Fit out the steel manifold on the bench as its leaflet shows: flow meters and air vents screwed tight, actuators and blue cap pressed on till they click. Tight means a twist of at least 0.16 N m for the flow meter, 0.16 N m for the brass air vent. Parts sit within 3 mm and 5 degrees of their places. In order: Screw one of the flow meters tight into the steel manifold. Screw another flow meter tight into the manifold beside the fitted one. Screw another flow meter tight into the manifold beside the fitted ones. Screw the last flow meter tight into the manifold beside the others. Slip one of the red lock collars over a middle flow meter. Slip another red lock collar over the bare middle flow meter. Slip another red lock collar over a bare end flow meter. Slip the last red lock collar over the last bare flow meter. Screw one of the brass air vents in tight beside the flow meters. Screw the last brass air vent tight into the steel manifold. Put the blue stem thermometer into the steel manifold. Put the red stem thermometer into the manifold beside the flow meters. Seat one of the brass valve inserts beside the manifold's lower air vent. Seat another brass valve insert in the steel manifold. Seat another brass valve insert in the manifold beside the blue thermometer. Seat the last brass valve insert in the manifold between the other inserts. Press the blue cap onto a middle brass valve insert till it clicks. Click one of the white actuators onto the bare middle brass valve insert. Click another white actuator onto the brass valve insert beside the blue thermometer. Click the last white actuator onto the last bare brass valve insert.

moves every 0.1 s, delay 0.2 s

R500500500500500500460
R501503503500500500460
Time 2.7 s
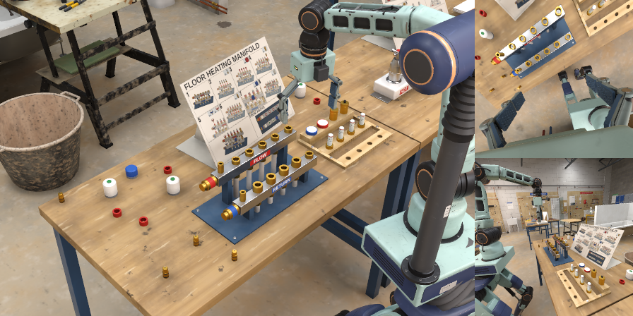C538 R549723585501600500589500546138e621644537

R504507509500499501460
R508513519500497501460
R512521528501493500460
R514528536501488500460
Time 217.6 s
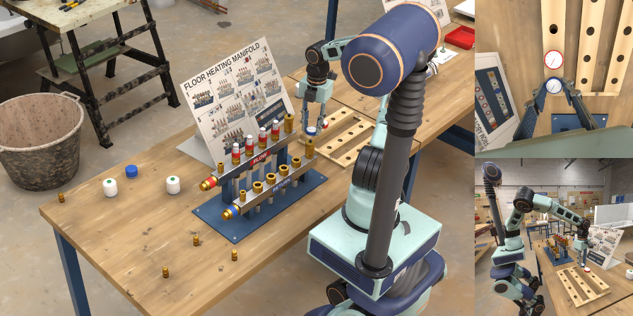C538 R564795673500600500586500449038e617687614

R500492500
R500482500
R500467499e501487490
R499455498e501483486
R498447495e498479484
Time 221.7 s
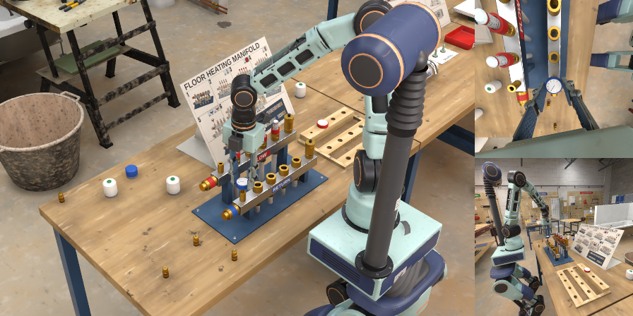C538 R506769573500600499586500450038e578649570

R500511500
R500506499
R500503500500500500500
R500501500
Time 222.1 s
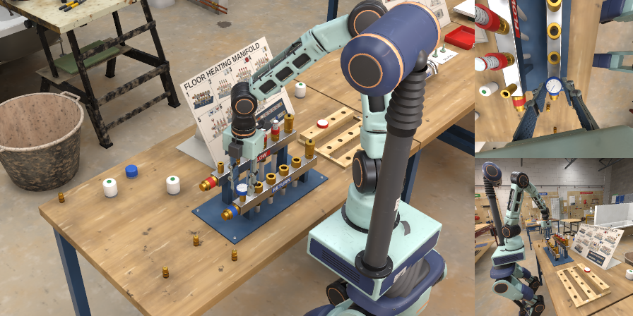C538 R506774573500600499586500450038e576650573

hold
hold
R500501500500500500510
R500501500500500500509
hold
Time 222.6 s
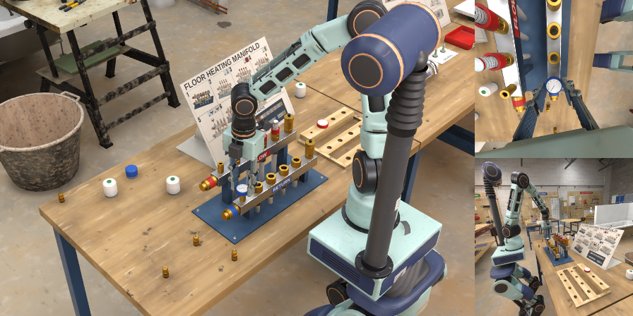C538 R506774573500600499586500450038e576651573

hold
hold
hold
R500493500
R501485500500500499508
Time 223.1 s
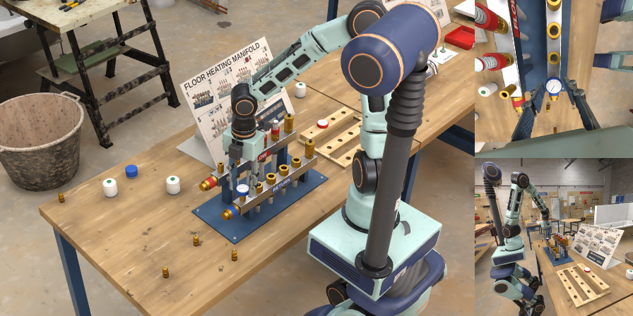C538 R506774573500600499586500450048e576651573

R508481500e514493482
R515482500500500500500e518490471
R518487504e515490465
R516492508
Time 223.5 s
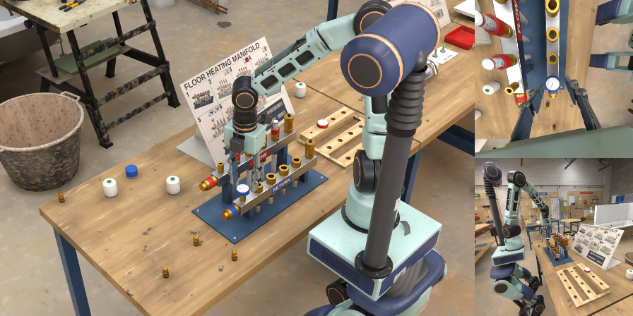C538 R509767573500600499586499450055e581647565

R515495509500499499500e507496479
R516495509e512498494
R516495509e519501511
R516494511e525504521
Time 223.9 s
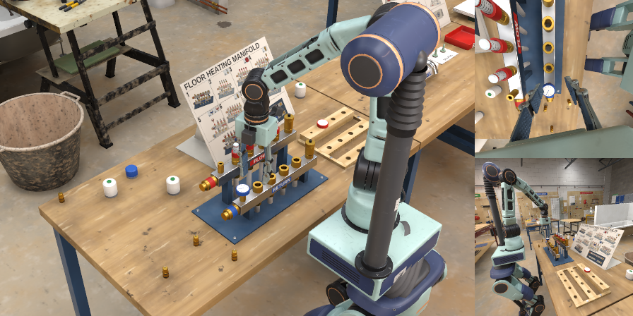C538 R516764576501600500587499450055e586645556

R525493520500498500500e536508527
R537492531500497500500e544509521
R544493539500497500500e545511515
R543495542500497499500
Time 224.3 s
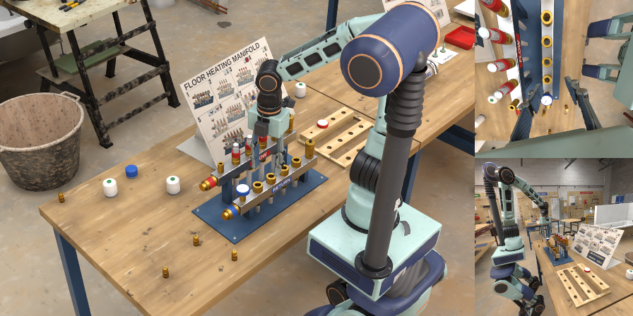C538 R527761585500600500588500453055e602648566

R541498543500497499500
R540499544500496499500
R539501546501496499500
R537503547501497499500
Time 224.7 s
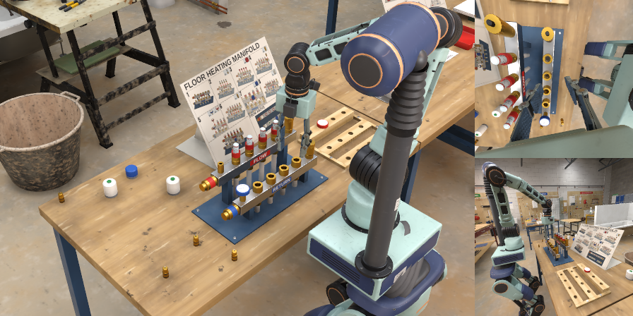C538 R548759606499600499591500458055e619654571

R535505547501497499500e516513513
R535507549501496498500e515515518
R532509550501496499500e511516521
R529511551501497499500e509518523
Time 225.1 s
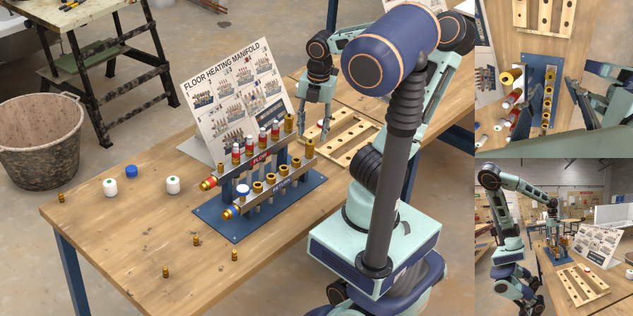C538 R561761624500600499593500462055e628661576

R527514551501497499500e507521527
R524517553501496499500e505523531
R520520553501496499500e502525533
R515523553501497499500e499528535
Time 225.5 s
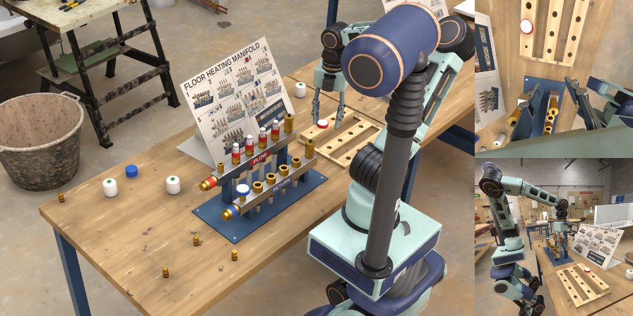C538 R573767646500600498594499467055e632670588

R510527552501497499500e495531536
R504530552501497499500e490532536
R497533548502497500500e485533536
R492533542e483531532
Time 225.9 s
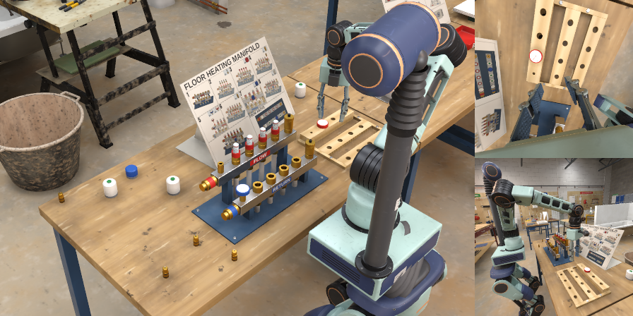C538 R578778669500600498596499472055e631685604

R491527531502499499500e483524524
R491519520e487516516
R494509510e493507508
R497503504e497501502
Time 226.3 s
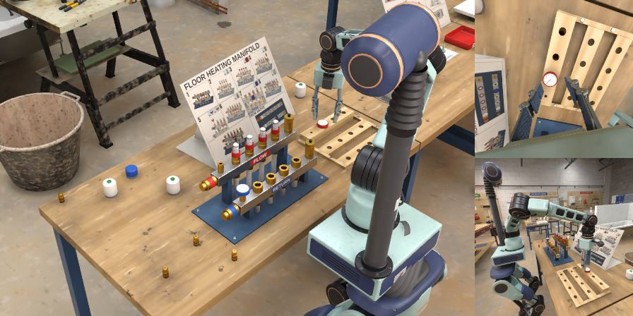C538 R575790683501600498596499473055e624696615

hold
hold
R500504499
R500509498
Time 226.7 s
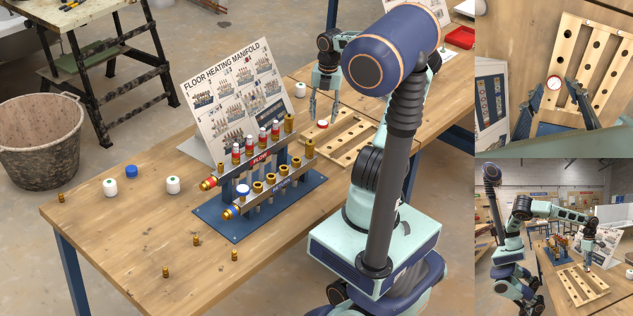C538 R574790684501600499596499473055e624697616

R500511499
R500510500
R500506500
hold
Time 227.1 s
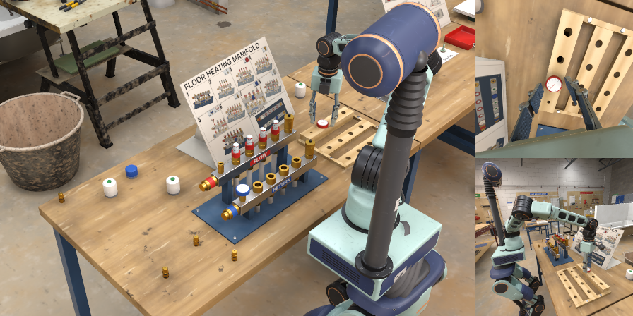C538 R574795683501600500596499473055e624698616

hold
R499500500500500501460
R500500500500500501460
R500500499500500500460
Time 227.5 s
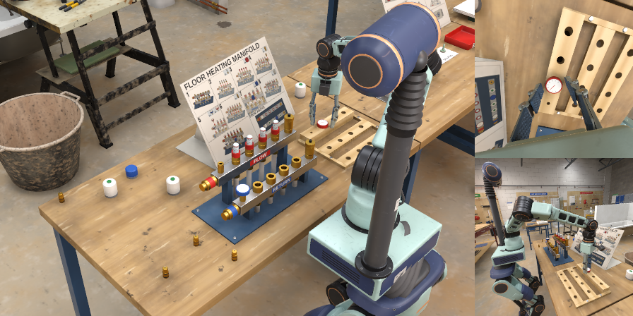C538 R574795683500600500596499473052e624698617

R500500500500500500460
R500500500500500500490
R500500500500500500490
R500500500500500500490
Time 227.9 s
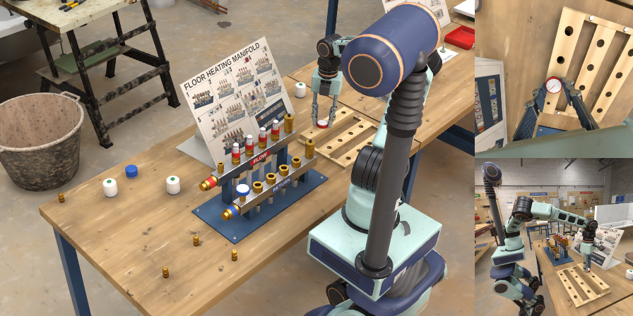C538 R574795683500600500596500473038e624698616

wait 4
R500492500
R500480500
R499464499e500485492
R497451496e499480489
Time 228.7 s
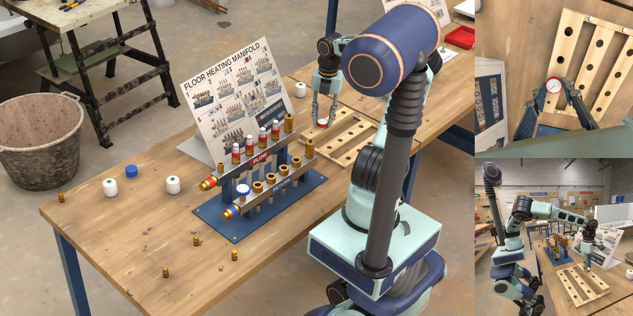C538 R574791683500600500596500473038e624696615

R493444491e495474487
R488443486e493472485
R481446479e491472484
R477452474e490474483
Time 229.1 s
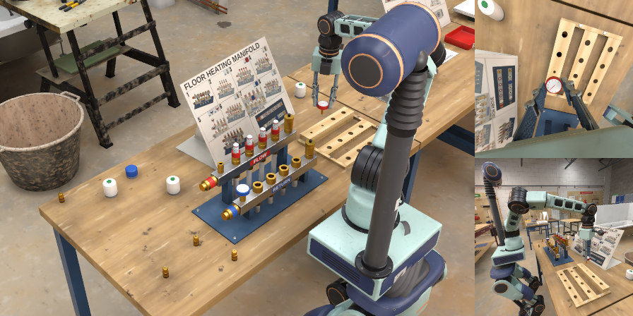C538 R571768680500600500596500473038e623685609

R471456468e489474482
R468462464e489476483
R466468462e488477483
R464472460e486479483
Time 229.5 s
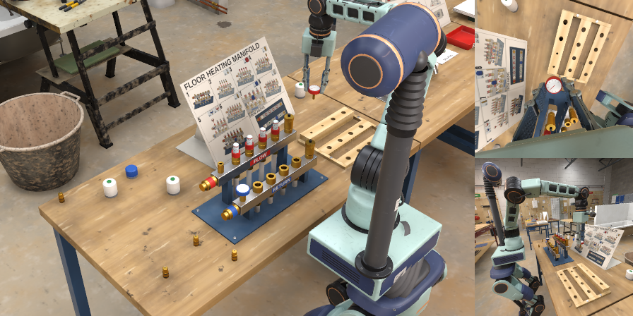C538 R559748666500600500596500473038e618673601

R462476458e485481484
R461480457e485483485
R461485456e484484487
R460488455e482486488
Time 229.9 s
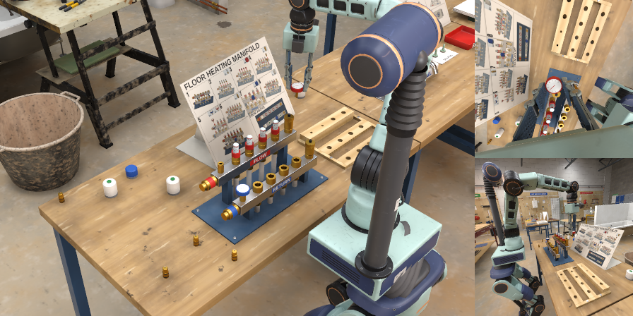C538 R543737648501600500596500473038e612664593

R460491455e481488489
R458493454e479489490
R459497454e478491492
R459500454e476493493
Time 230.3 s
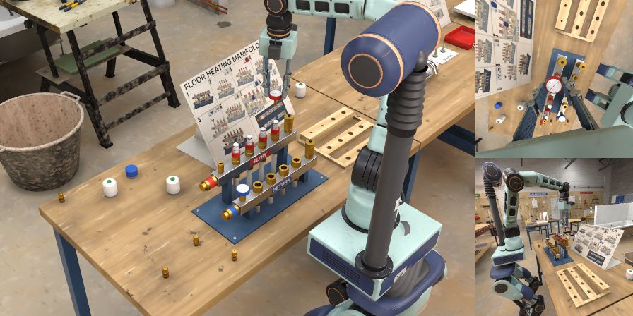C538 R525733628501600500596499473038e603658588

R459504454e475494495
R459507455e473496497
R460512456e471498499
R461517457e470501501
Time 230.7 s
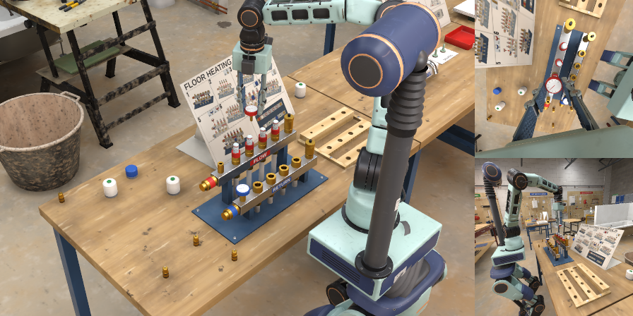C538 R508735608501600500596499473038e591655586

R466524462e471504504
R471530468e473507507
R481528480
R492522491
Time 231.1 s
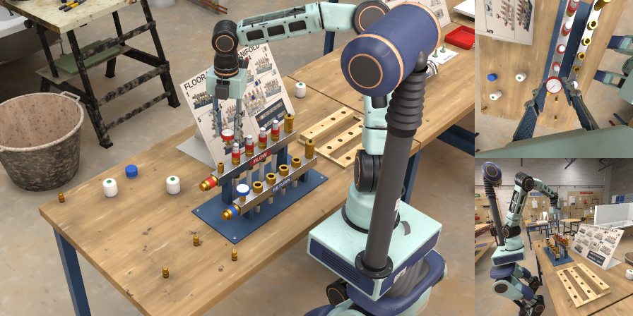C538 R493745591502600500596499473038e578657587

R499511499
hold
R500500501
hold
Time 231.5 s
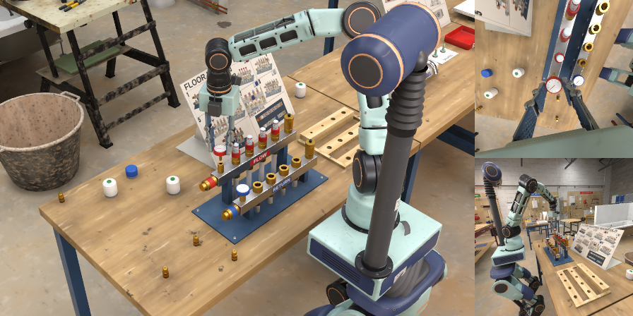C538 R490751589500600500596500473038e575658588

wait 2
R500504501
R499508501499499500500
R499508501
R500507500500500500500
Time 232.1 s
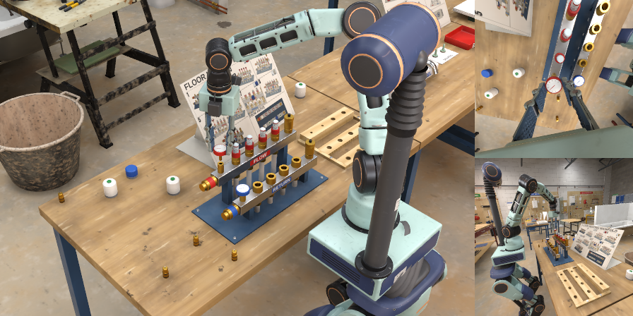C538 R490752589501600500596499473038e575659589

R501508500
R500511500
R500514500
R500514500e497505507
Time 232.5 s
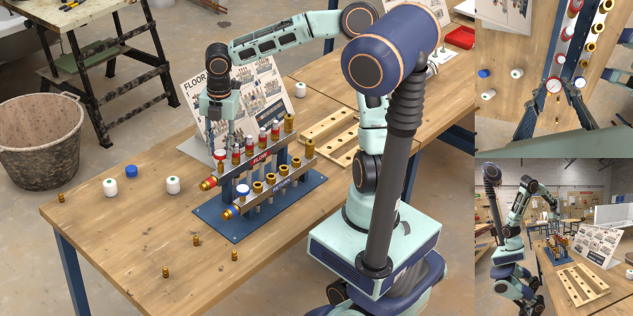C538 R490756589501600500597499474038e574660590

R500510500
R500506500
R500503500
hold
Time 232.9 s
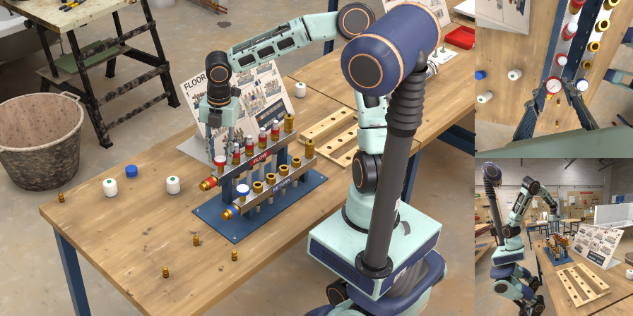C538 R490761589501600499597499474038e573661592

hold
R500501500500500500510
R500501500500500500509
hold
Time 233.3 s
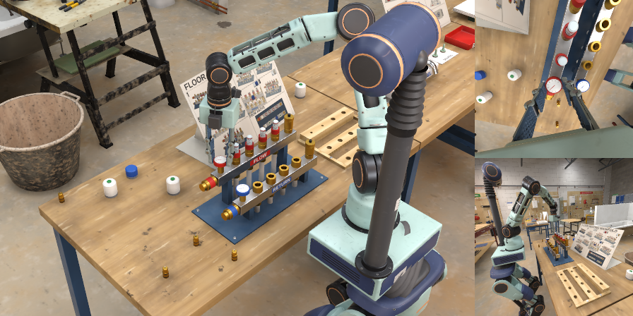C538 R490761589500600500597499474040e572661592

hold
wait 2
R500492500500500500482
R500484499
R502479493
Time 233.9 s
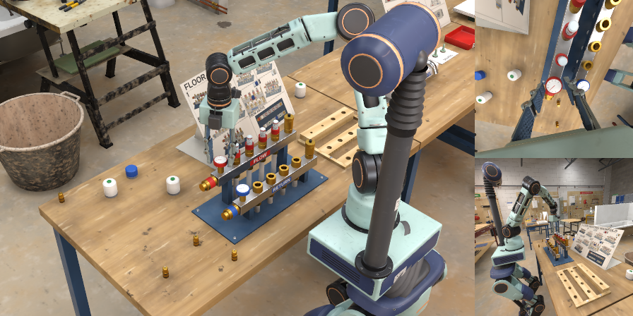C538 R490761589501600500597499474046e573661592

R503480483500499500500
R507493467500497499500e504492488
R512509453499495498500e499494490
R511523451499493499500e494496491
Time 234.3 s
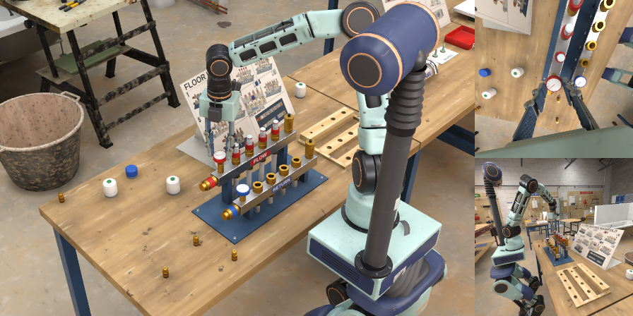C538 R490753585499600501597501475039e575657586

R509530452499493500500e490498493
R509533453499493500500e485501495
R509536454499493500500e480503496
R508538456499493500500e475505497
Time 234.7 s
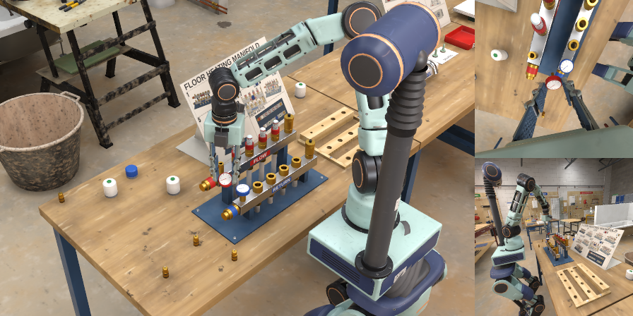C538 R495764564501600501599499484038e571656582

R508539458499493500500e471507496
R508538462499494500500e468509495
R507537467499495501500e468510494
R505529478499496501500e475509495
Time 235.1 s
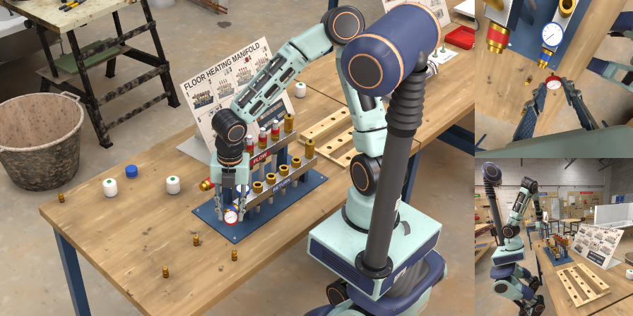C538 R499783543501600500600499496038e557659580

R502518489e484506497
R501509496e493503499
Re497502500
hold
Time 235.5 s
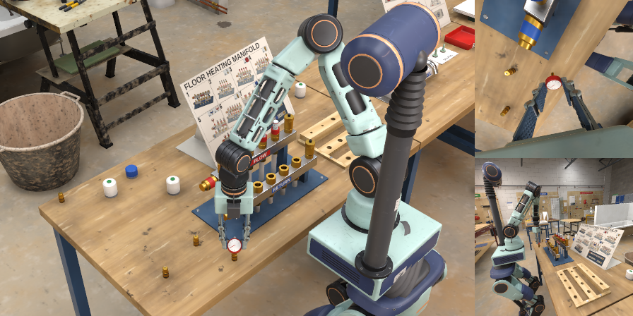C538 R501791537500600500600500499038e549661578

hold
R500495499
R500485499
R500468501e522490498
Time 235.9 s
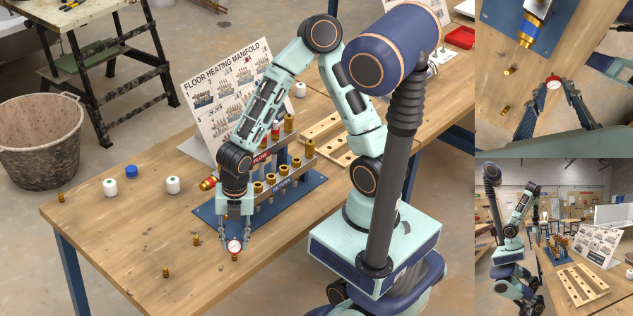C538 R501791536500600500600500499038e550661578

R500457501e529487498
R500462501
R500475501
R500488500
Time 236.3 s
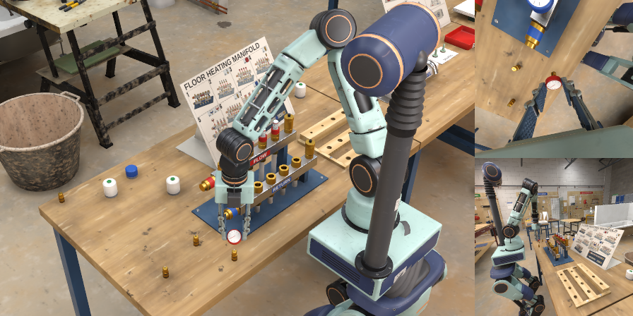C538 R501777536500600499600500499038e561656577

hold
hold
hold
hold
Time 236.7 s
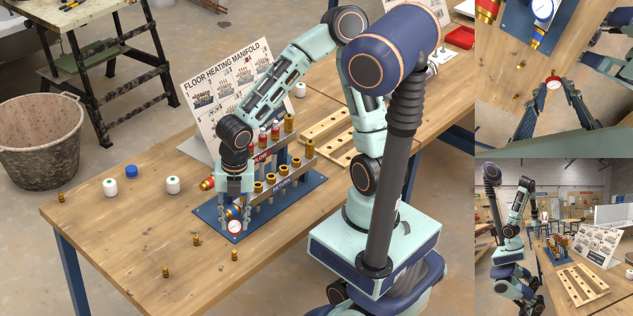C538 R501772536501600499600499499038e563655576

R499498504
R498496509500501500500
R497492516500502500500
R496489522500504500500
R496486528501506499500e513500507
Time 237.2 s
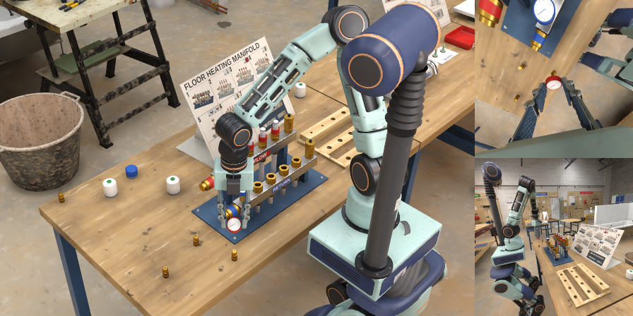C538 R500771539501600499600499498038e565655577

R495485531501508499500
R495485532500509500500
R495486530499508500500
R496488526496507500500
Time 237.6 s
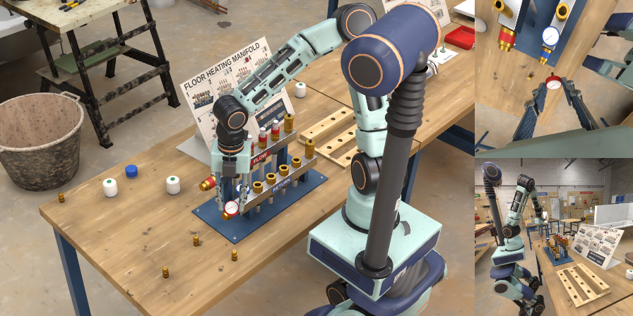C538 R498765551501600499599499488038e571654580

R496489525493506501500e514508521
R496489525489504503500
R496489526487503503500
R495489526486503503500
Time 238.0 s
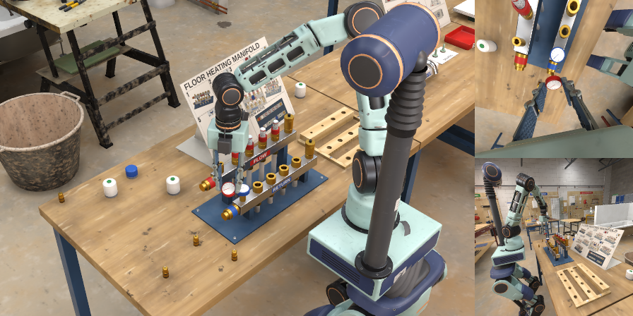C538 R496759563499600491598499479038e578658588

R495489526485503503500
R495489527485502504500
R495490528486501504500e512529532
R495491525487501503500
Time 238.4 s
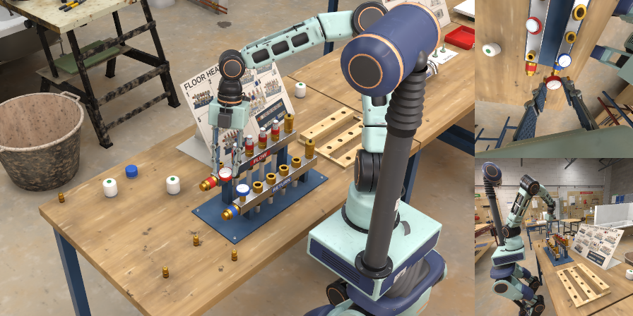C538 R494754574493595469597499475038e585667602

R496493523489501503500
R496495523493501502500
R496497523
R497500516
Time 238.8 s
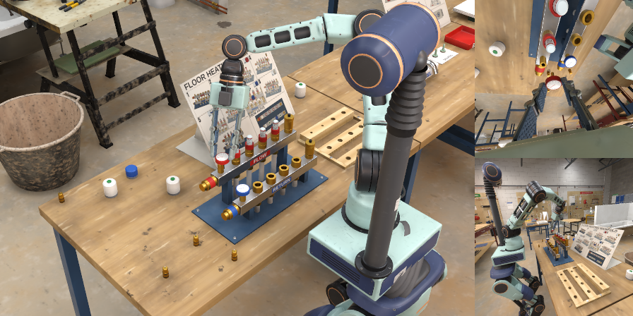C538 R492751585488587452596499474038e587677612

R498503508500500500500
R499503503
R500502501
hold
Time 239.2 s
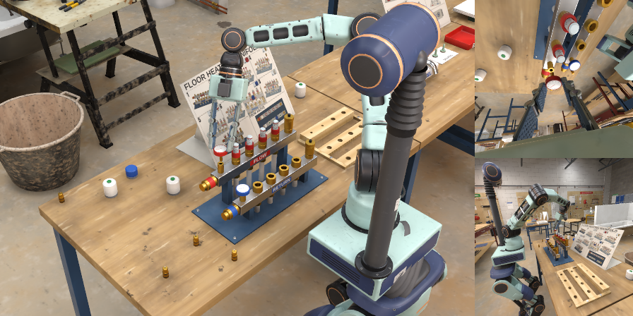C538 R491751591488586451596499473038e586679613

hold
R500502499500500501500
R500504499500500502500
R500506499e504504503
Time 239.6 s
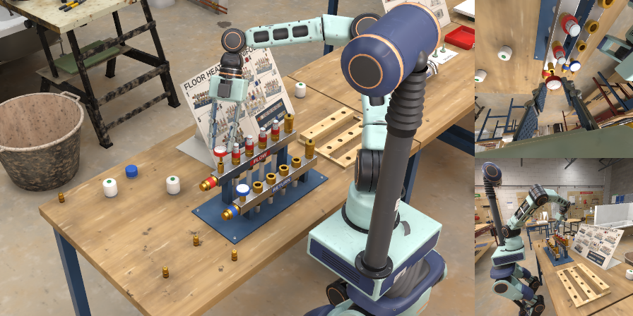C538 R491751591487586451596499473038e586679613

R500507500e502504504
R500509500e500503503
R500511500e500503502
R500512500e500504503
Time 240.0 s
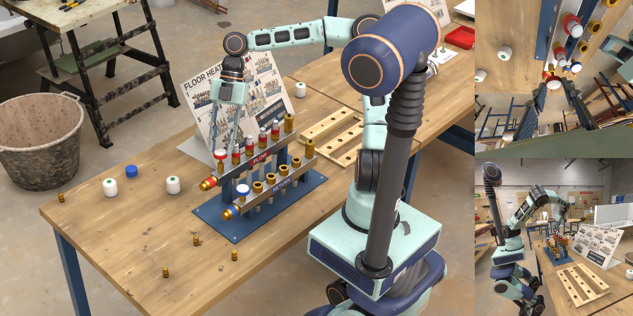C538 R491754591486586451596501473038e587681615

R500510500e500504503
R500508500e500503502
R500506500e500502501
Re500501501
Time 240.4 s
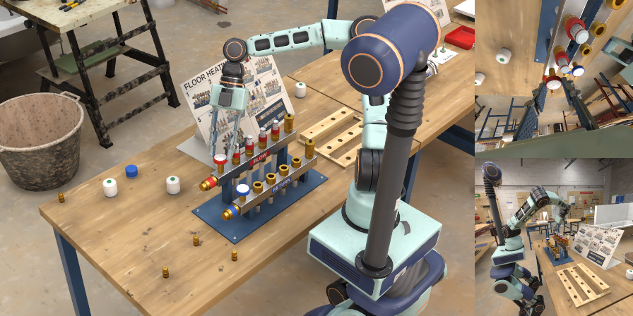C538 R491759591486586451596501473038e587683616

R500501500
hold
hold
R500500500500500500510
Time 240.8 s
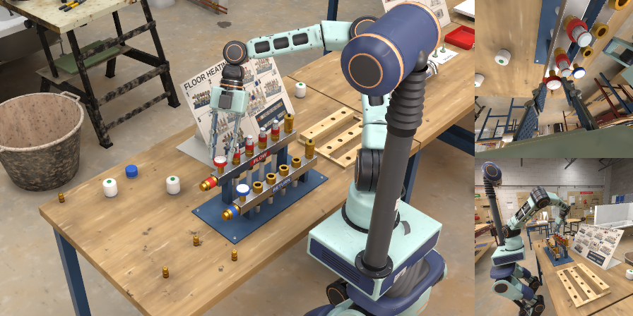C538 R491760591486586451596500473038e586683616

R500500500500500500509
hold
hold
hold
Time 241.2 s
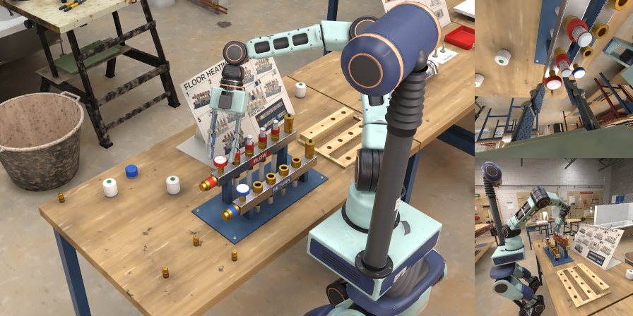C538 R491760591486586451596500473048e586683616

hold
R500492500
R501484498501500500500
R502480492
R503482484501500499482e503488490
R504492475505500498500e501483485
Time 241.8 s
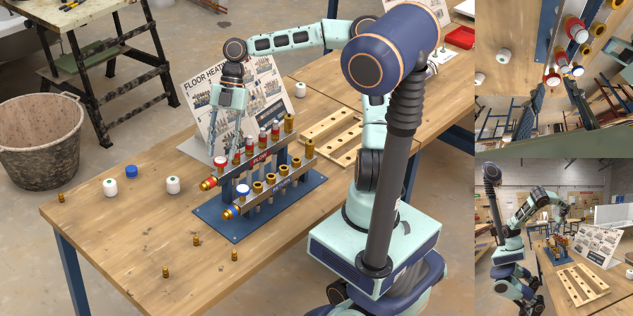C538 R491756590486586452596501473047e587680614

R505504468510499497500e497476479
R505512467512499497500
R505516469514499496500
R506518471514498496500
